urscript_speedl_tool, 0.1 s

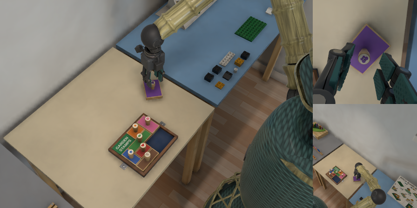R -9 1083 902, 0 100 -1, 83 0 55, 44. Camera 1170, 0 81 58, 100 0 0

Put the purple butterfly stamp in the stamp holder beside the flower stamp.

speedl(in_tool([0.004, 0.002, 0.092, 0.00, 0.00, 0.00]), a=5)
rq_move(155)
